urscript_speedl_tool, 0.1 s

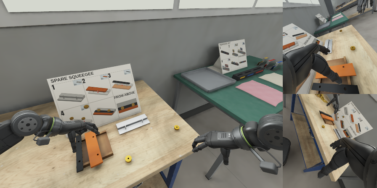R 234 426 232, 0 100 0, -88 0 48, 81, tips 13 -10 103, 18 89 104, 3 90 105, -11 90 102, -24 88 86. L -217 441 300, 29 95 -12, -66 10 -75, 81, tips 13 11 103, 20 -89 104, 5 -90 105, -9 -33 56, -18 -33 50. Base. Head -7 36. Camera 1434, 0 58 81, 100 0 0

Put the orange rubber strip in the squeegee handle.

speedl(in_tool([0.000, 0.000, 0.000, 0.00, 0.00, 0.00]), a=5) # right
rq_move(0) # right
set_thumb([0.000, 0.000, 0.000]) # right
set_index([0.000, 0.000, 0.000]) # right
set_middle([0.000, 0.000, 0.000]) # right
set_ring([0.000, 0.000, 0.000]) # right
set_little([0.000, 0.000, 0.000]) # right
speedl(in_tool([-0.023, -0.071, 0.072, -0.19, -0.29, 0.50]), a=5) # left
rq_move(0) # left
set_thumb([0.000, 0.000, 0.000]) # left
set_index([0.000, 0.000, 0.000]) # left
set_middle([0.000, 0.000, 0.000]) # left
set_ring([0.000, 0.000, 0.000]) # left
set_little([0.000, 0.000, 0.000]) # left
set_base([0.000, 0.000, 0.00])
set_head([0.00, 0.00])
